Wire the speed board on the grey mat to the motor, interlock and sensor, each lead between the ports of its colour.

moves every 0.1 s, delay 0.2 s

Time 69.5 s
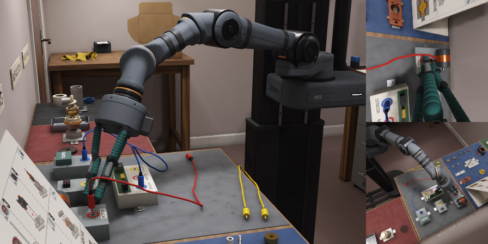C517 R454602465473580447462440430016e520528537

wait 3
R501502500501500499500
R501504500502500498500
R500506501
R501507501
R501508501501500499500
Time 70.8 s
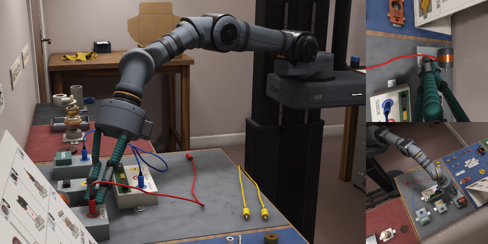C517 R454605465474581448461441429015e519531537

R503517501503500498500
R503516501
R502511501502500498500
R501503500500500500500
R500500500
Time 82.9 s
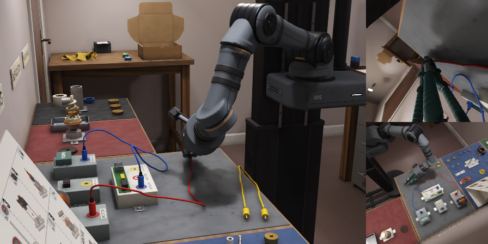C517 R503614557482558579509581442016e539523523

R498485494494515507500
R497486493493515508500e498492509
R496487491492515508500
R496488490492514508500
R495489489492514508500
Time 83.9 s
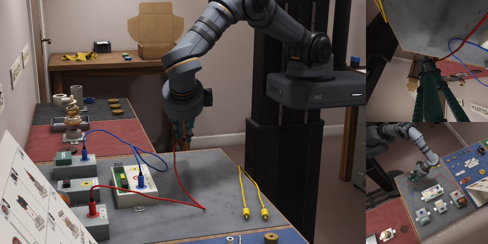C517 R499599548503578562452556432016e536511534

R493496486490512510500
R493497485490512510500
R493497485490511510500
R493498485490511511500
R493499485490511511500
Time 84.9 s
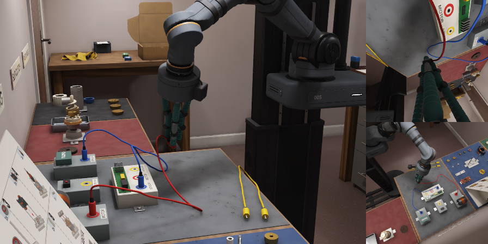C517 R491596532489595530413505451016e544503540

R492504486490509513500
R492504486490508513500
R491504486490508513500
R491504487490508513500e518506501
R491505487490508513500
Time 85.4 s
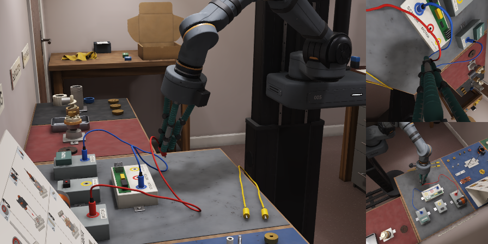C517 R487598524470595514408476468016e552501541

R491505486489508513500
R490505486490507513500
R487505484491506512500
R485503481493505511500
R484502482496504507500
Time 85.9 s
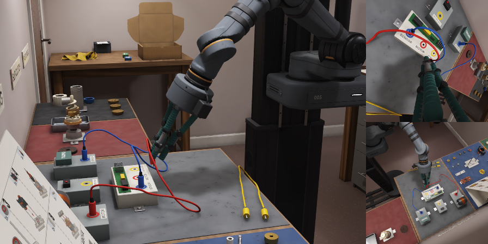C517 R481601517450586502414450490016e560506542

R485501485
R491501492
R497500498
hold
hold
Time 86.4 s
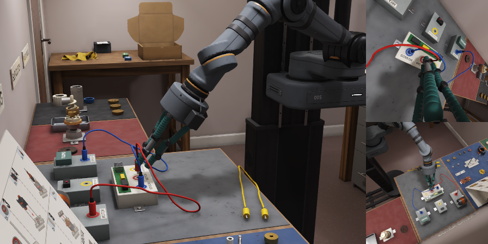C517 R474602508441581499419441498016e559513538

hold
hold
hold
hold
hold
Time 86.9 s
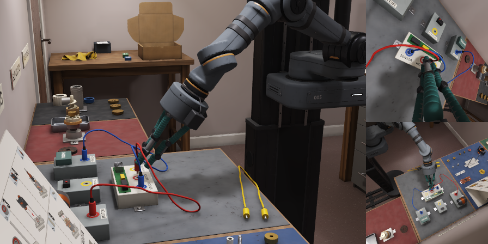C517 R474602508441581499419441498016e559513538

hold
hold
R501504499
R501507499
R501508499
R501507500500500499500
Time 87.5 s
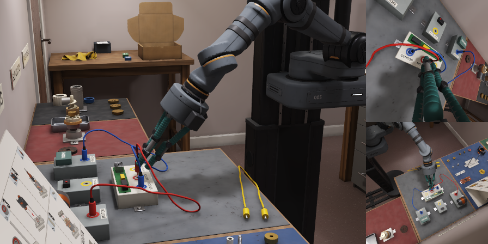C517 R475603508441581499419441498016e559514538

R500507501
R501509501500500498500
R501510502
R501511502
R502512502
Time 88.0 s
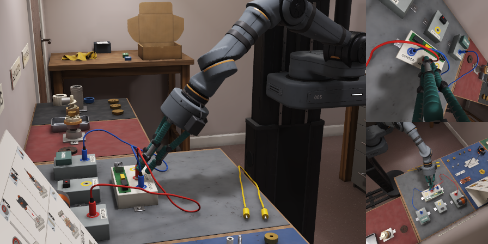C517 R475605508441581499419441498016e559515537

R502512502501501497500
R502512502
hold
R501508501501500498500
R501503501501500499500
R501501500500500500500
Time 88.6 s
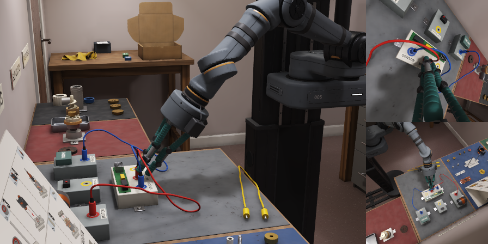C517 R474606508441581499419441498016e559516537

R500499500
R500498500
hold
hold
hold
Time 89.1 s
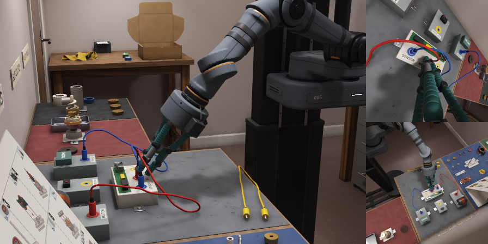C517 R474606508442581499419442498016e559516537

hold
hold
hold
hold
hold
R500498500500500501500
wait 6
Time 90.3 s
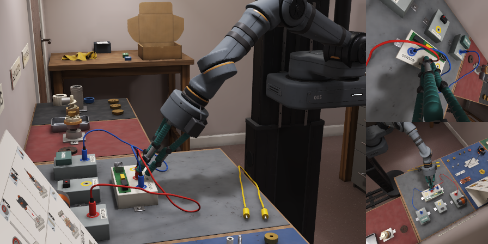C517 R474606508441581499419441498016e559516537

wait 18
R500499500500500501520
R502497500
R508488499498502498500
R515480499496504496500
R517479498493507493500
R517483497491510490500
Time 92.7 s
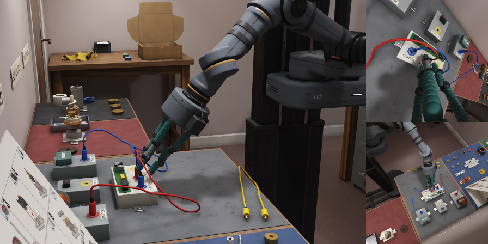C517 R476603508442581498419442500031e560514538

R516487497490511489500
R517489496489511489500
R519491496488511489500
R520492496488511489500
R519493495489511489500
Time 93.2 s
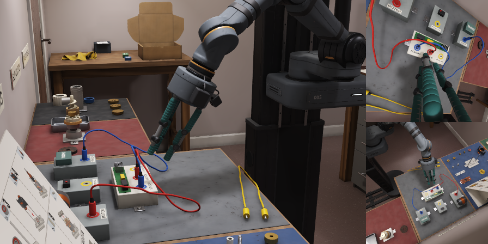C517 R486593506456590492412460526036e562501542

R520495495489511489500
R520496494489511489500
R520497495489511489500
R519498495489511489500
R519500495489511489500
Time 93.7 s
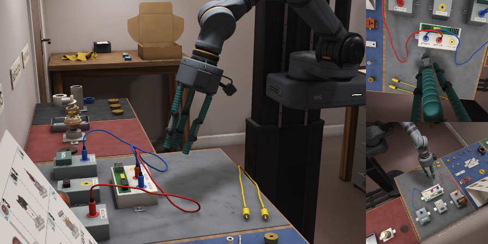C517 R496590503470594481414483548036e563497545

R519500495489511489500
R520501495489511489500
R520502494489511489500
R519503494489511490500
R519503495488511490500
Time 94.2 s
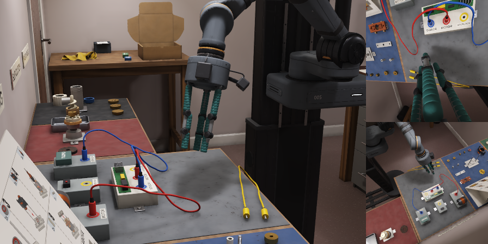C517 R507590501484593466426511566036e564494550

R519504495488511489500
R519505494489510489500
R518507494489510490500
R518508495489511490500e504510509
R518508495489511490500
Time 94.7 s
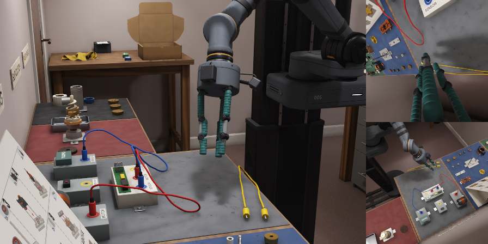C517 R517592497493585448446540574036e566495554

R517509494489511490500
R516511494489511489500
R515512494489511489500
R514513494489511490500
R514515494489511490500
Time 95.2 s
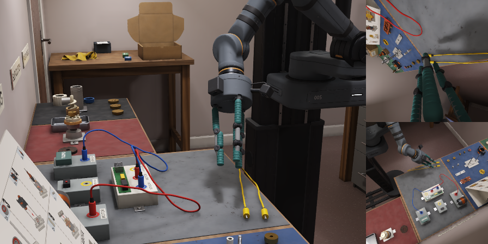C517 R527597494496574432472564572036e567501558

R512518494489510490500
R508520494491509491500
R505521495492508492500
R502514497495505496500
hold
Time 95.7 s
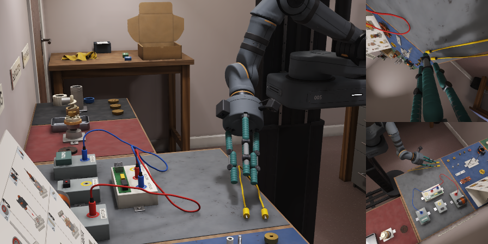C517 R533606491494560420499580560036e565512560

hold
hold
R500505490501500499494
R499510480501500499493
R498512478
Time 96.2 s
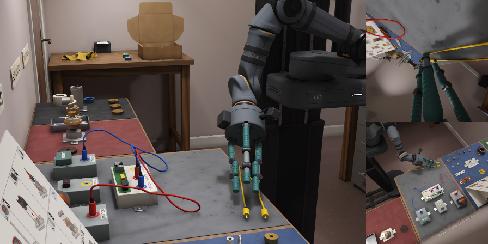C517 R533610490493556418505583556036e563517559

R498510482
R499509488
R499507493500500501471
R500506496
R500504499
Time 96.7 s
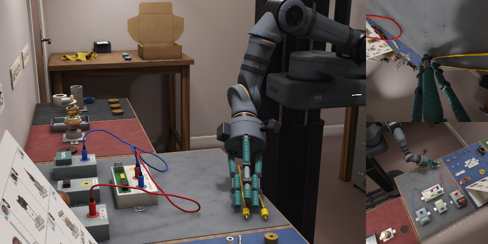C517 R533615480494557418505582557029e563522553

hold
hold
hold
hold
hold
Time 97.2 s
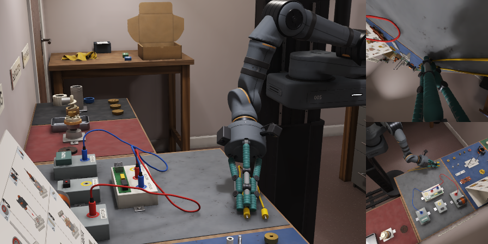C517 R532616479493557418504582556016e562524552

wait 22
R500499500
R499491501502498501500
R497481502504496503500
R495477505508493506500
R492478506512491508500
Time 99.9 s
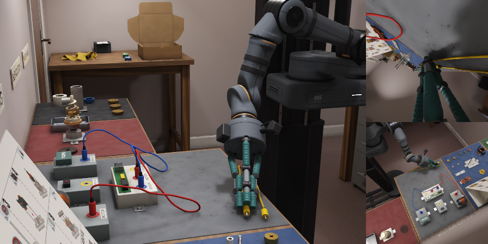C517 R532614480494558419502581558016e563522552

R489481508513490509500
R487483509513490509500
R486485511512490509500
R485487512513490510500
R484489512513490510500
